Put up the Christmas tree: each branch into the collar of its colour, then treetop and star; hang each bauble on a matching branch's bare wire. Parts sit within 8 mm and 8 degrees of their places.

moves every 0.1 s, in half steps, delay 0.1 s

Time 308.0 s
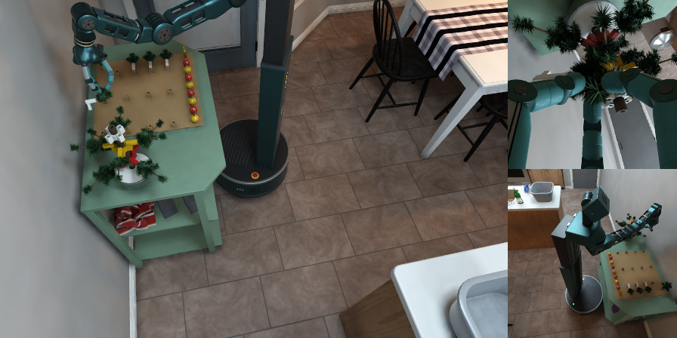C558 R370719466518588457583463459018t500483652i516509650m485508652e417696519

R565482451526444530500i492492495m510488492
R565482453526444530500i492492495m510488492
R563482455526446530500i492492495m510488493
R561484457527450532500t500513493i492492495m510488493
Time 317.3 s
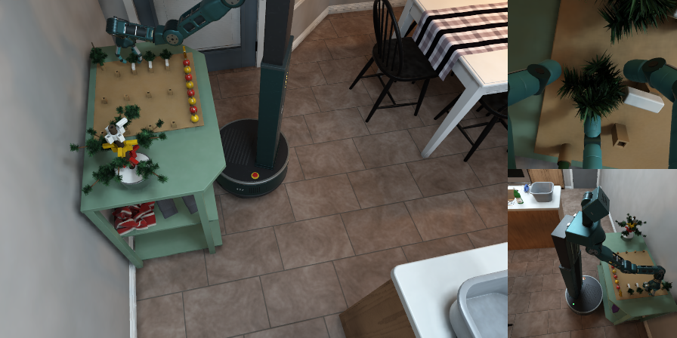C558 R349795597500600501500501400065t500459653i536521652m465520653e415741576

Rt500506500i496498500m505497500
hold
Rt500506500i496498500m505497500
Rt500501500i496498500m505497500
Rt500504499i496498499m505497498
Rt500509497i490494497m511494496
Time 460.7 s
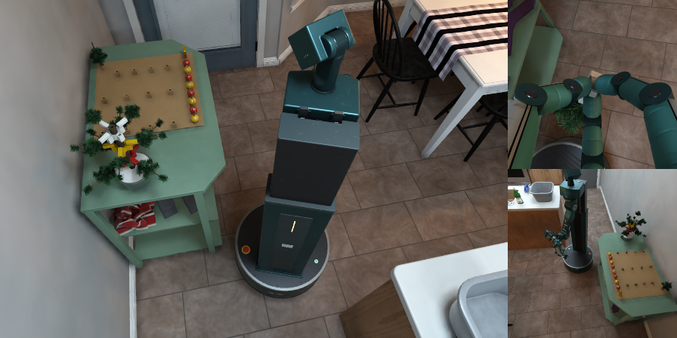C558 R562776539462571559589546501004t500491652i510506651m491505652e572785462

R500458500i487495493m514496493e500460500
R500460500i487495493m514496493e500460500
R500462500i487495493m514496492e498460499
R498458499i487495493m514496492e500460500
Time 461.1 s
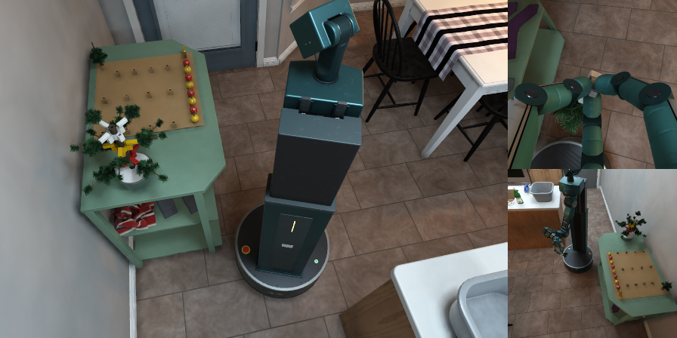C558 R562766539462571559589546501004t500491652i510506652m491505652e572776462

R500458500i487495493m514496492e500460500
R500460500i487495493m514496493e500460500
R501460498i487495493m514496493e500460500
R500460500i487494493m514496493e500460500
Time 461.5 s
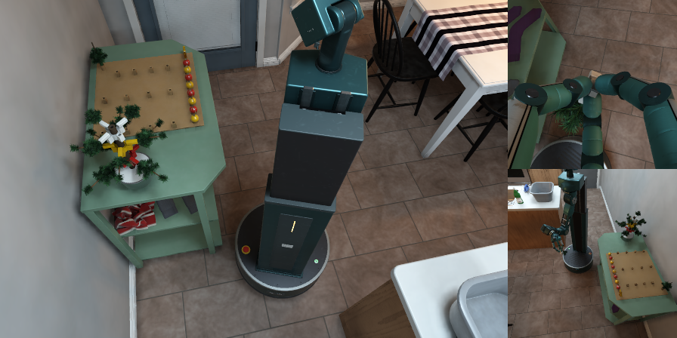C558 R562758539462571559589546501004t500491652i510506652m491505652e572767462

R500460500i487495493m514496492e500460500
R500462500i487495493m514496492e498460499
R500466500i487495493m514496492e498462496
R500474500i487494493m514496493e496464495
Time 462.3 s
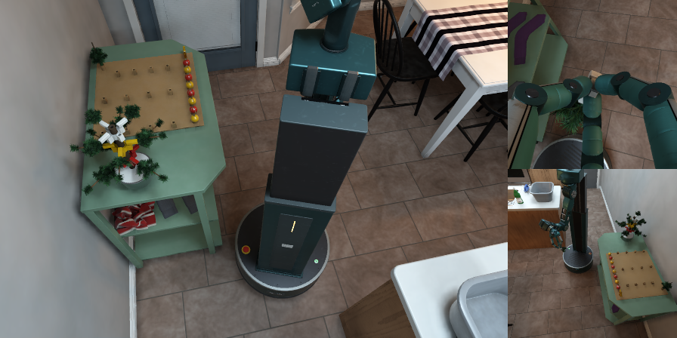C558 R562745539462571559589546501004t500491652i510506652m491505652e572753461

Ri487494493m514496492
Ri487494493m514496493
Ri486494493m514496493
Ri486494493m514496493 B502500501
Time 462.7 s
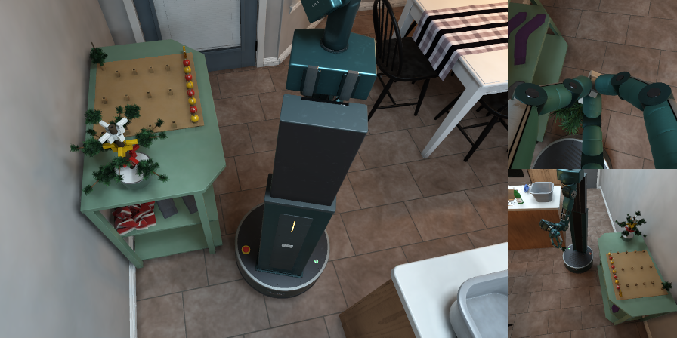C558 R562745539462571559589546501004t500491652i510506652m491505652e572753461

Ri487494493m514496492 B507500506
Ri487494493m514496492 B515500511
Ri487494493m514496492 B524500515
Ri487494493m514496493 B532500518
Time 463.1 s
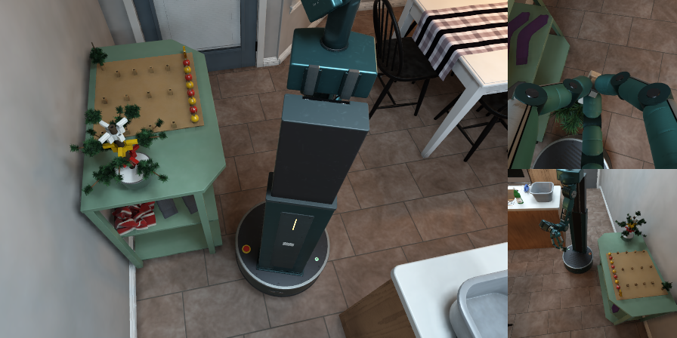C558 R558744541460571558589546504004t500491652i510506652m491505652e571753465

Ri486494493m514496493 B540500523
R499502504i486494493m514496493 B546501530
Ri486494492m514496492 B552501536
Rt500505498i487494492m515496492 B557501540
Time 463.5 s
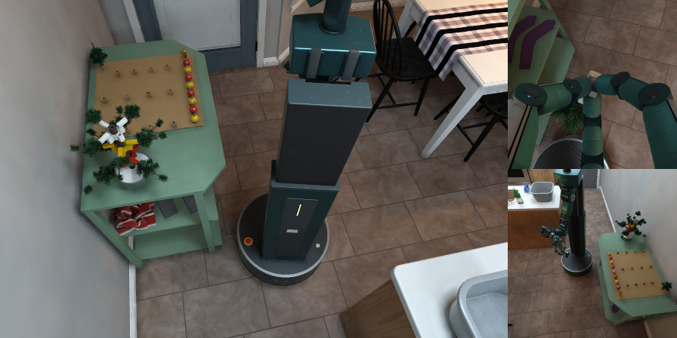C558 R548745559455571554588546512004t500491652i510506652m491505652e567753483

Ri487494492m515496492 B562501544
R497500503i487494492m514496492 B566502549
Ri487494492m514496492 B568502553
Ri487494492m514496492 B569502554
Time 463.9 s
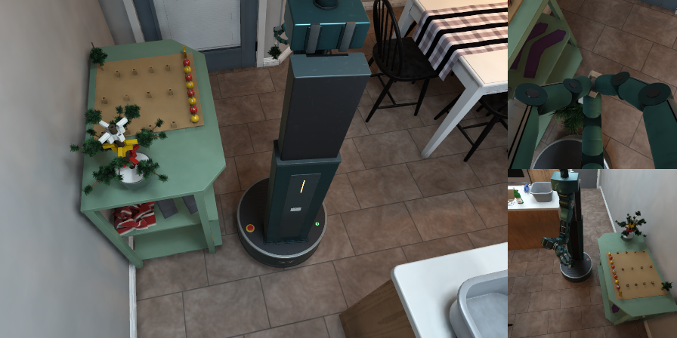C558 R529745584448571547585546524004t500490652i510506652m491505652e559753512

Ri487494493m514496493 B569503555
Ri487494493m514496492 B569503556
Ri487494493m514496492 B567503553
Ri487494493m514496493 B564502551
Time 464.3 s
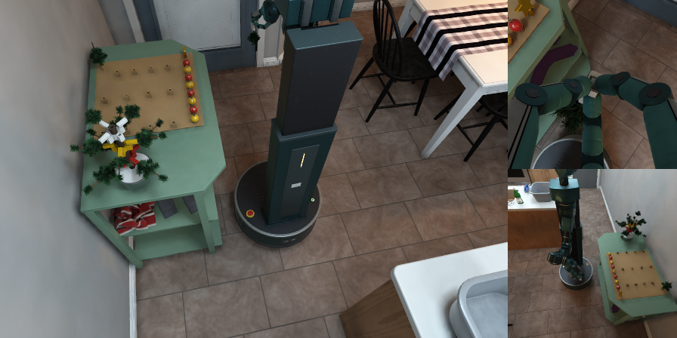C558 R503745609441571538580546538004t500491652i510506652m491505652e544753543

Ri487494493m514496493 B560502548
Ri487494493m514496493 B555502545
Ri487494493m514496492 B549502541
Ri487494493m514496492 B543502535
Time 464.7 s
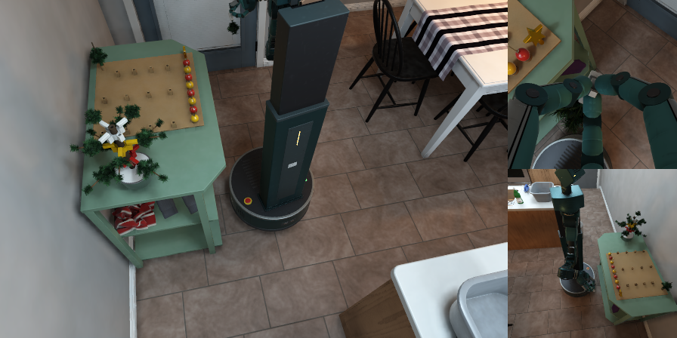C558 R476745627436571529574546549004t500491652i510506652m491505652e527753567

Ri487494493m514496492 B536501528
R503498497i487494493m514496493 B528501521
Ri487494493m514496493 B520501516
Ri487494493m514496493 B512500510
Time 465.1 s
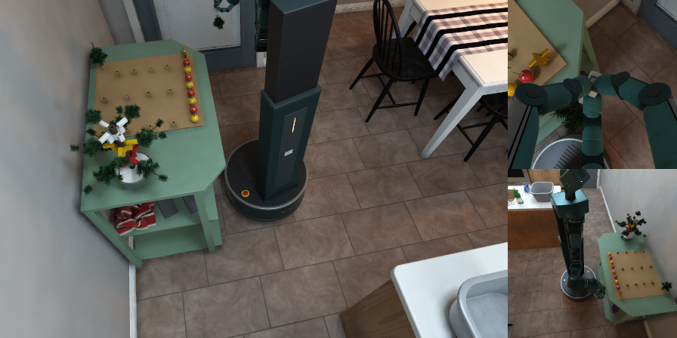C558 R459745636434571523569546556004t500491652i510506652m491505652e515753581

R503498497i487494493m514496492 B504500504
Ri487494493m514496492 B500500507
Ri487494493m514496492 B500500515
Ri487494493m514496493 B502500524
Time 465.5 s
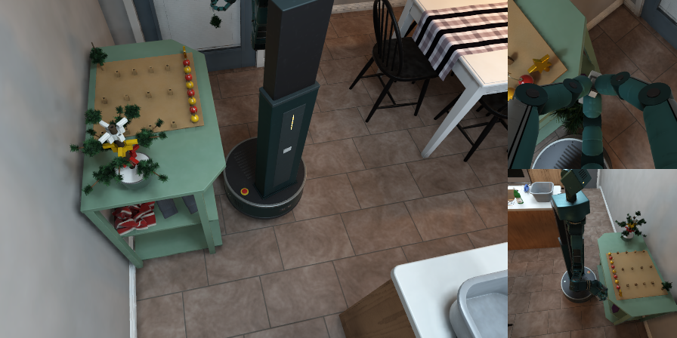C558 R456745637433571522568546557004t500491652i510506652m491505652e513753583

R496500501i487494493m514496493 B503500532
Ri487494493m514496493 B503500539
Ri487494493m514496492 B504500545
Ri487494493m514496492 B504500552
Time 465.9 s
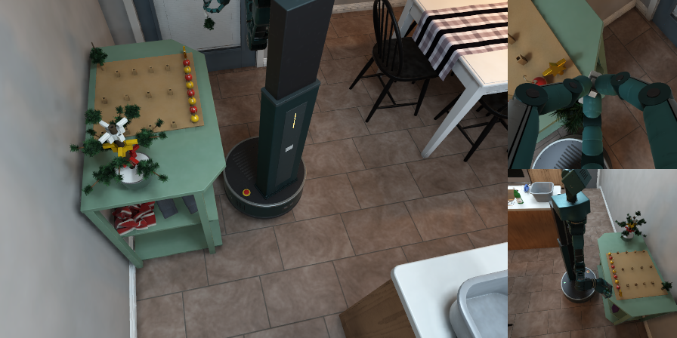C558 R446745631432571516562546563004t500491652i510506652m491505652e507753583

Ri487494493m514496492 B504501558
R500500498i487494493m514496493 B505501563
R498500498i487494493m514497493 B506501567
Ri487494493m514497493 B506501571
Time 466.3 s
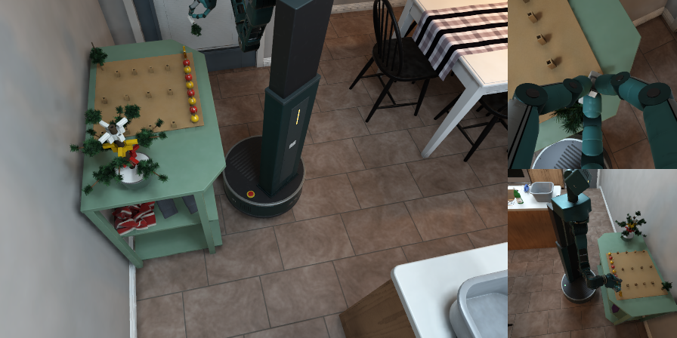C558 R429744617430571504550546573004t500491652i510506652m491505652e497753580

Ri487494493m514496493 B505501576
Ri487494493m514496493 B506501579
Ri487494493m514496493 B506501580
Ri487494493m514496492 B506501581
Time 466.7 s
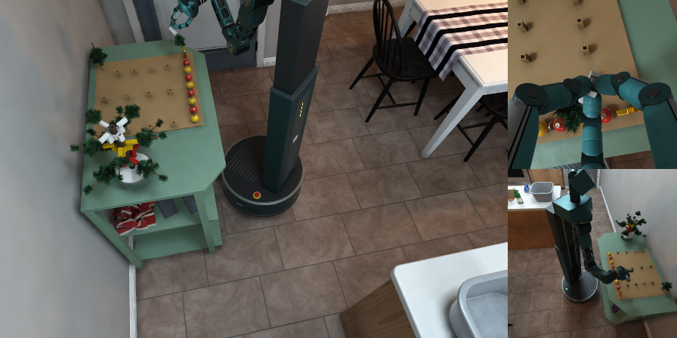C558 R410745594431571487533546583004t500491652i510506652m491505652e485753574

Ri487494493m514496492 B506501581
Rt501506497i487494493m514496492 B506501581
Ri487494493m514497493 B506501580
Ri487494493m514497493 B506501578
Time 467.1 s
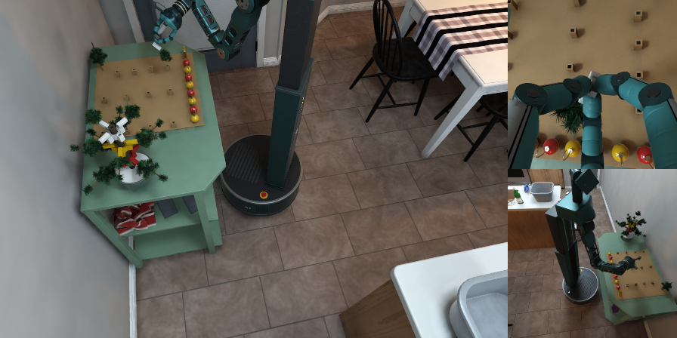C558 R396745565436571471511546588004t500491652i510506652m491505652e474753564

Ri487494493m514497493 B506501574
Ri487494493m514497493 B505501570
Ri487494493m514497493 B504501566
Ri487494493m514497493 B504501561
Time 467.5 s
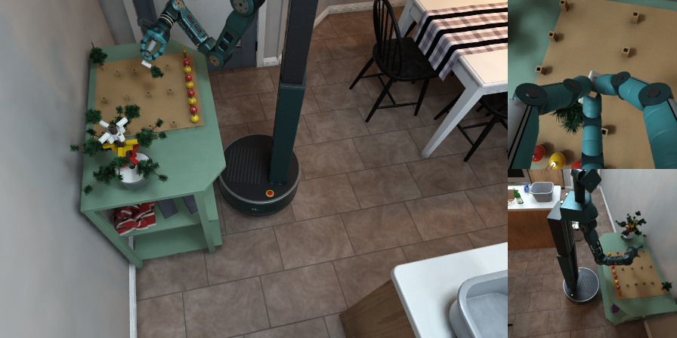C558 R389745536445571457491546588004t500491652i510506652m491505652e466753554

Ri487494493m514497493 B504501556
Ri487494493m514497493 B504501549
Ri487494493m514497493 B503501542
Ri487494493m514497493 B502501534
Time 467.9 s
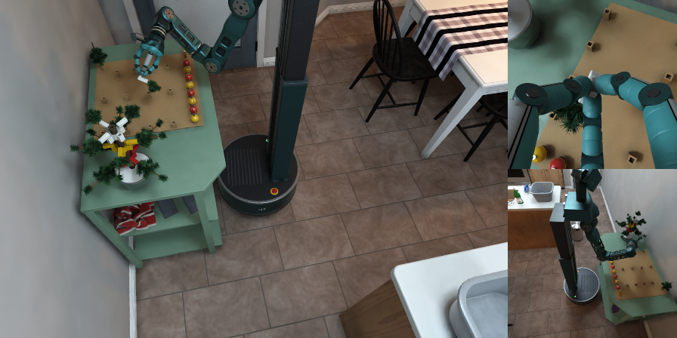C558 R390745514453571448476546585004t500491652i510506652m491505652e462753544

R500500503i487494493m514497493 B502501527
Ri487494493m514497493 B501501520
Ri487494493m514497493 B500501511
R499500503i487494493m514497493
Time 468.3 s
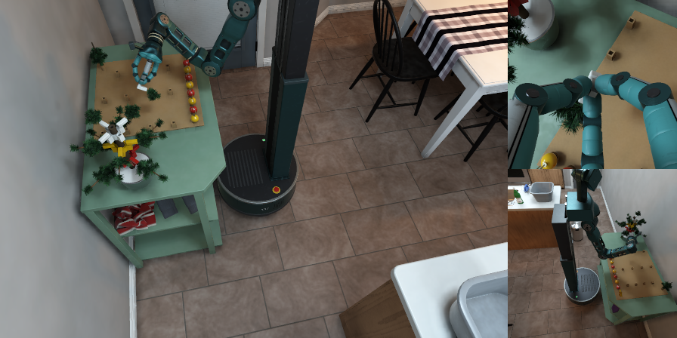C558 R391745503457571444468546583004t500491652i510506652m491505652e460753540

Ri487494493m514497493
Rt501506497i487494493m514497493
Rt501506497i487494493m514497493
Rt501506497i487494493m514497493
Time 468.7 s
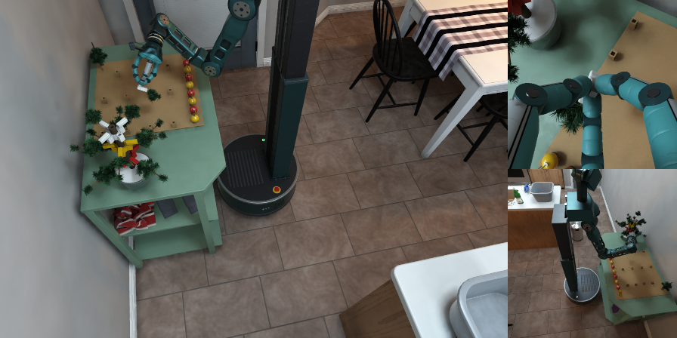C558 R391745503458571444468546583004t500491652i510506652m491505652e460753539

Rt501506497i487494493m514497493
Rt501506497i487494493m514497493
Rt501506497i487494493m514497493
Rt501506497i487494493m514497493
Rt501506497i487494493m514497493
R502506496499498496500t501506497i487494493m514497493 B500500500
R508522487497494488500t501506497i487494493m514497493
R515540476493492476500t501506497i487494493m514497493
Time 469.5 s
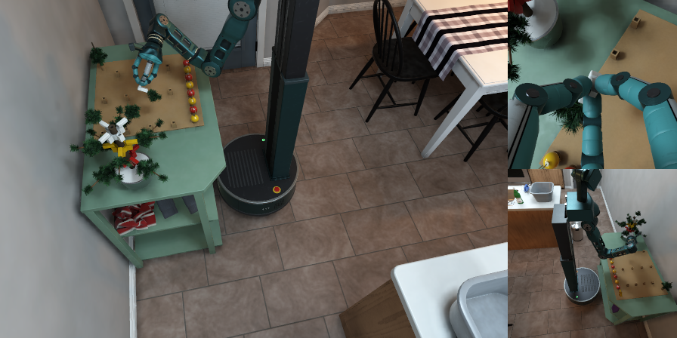C558 R392746502460572443468547582004t500491652i510506652m491505652e460753539

R522560461492488462500t501506497i487494493m514497493
R528574452491486453500t501506497i487494493m514497493
R533580452491486451500t501506497i487494493m514497493
R535580451492488452500t501507496i486493492m516496491
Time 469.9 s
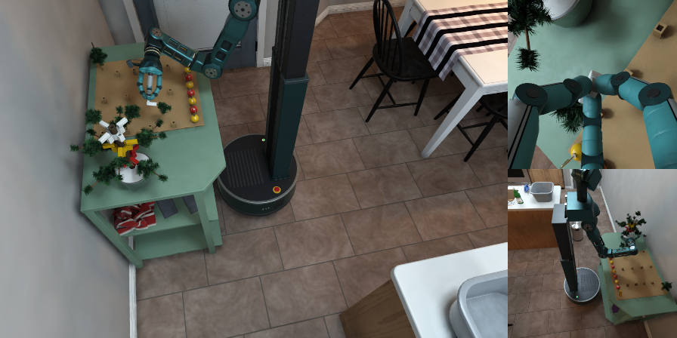C558 R398760493488576436477561576004t500491652i510506652m491505652e461753537

R539580450495490453500t501509496i484493491m517495490
R541580449496492454500t501510495i483492490m519494489
R542580451497492456500t501510495i483492490m519494489
R542576451501494461500t501509495i483492490m519494489
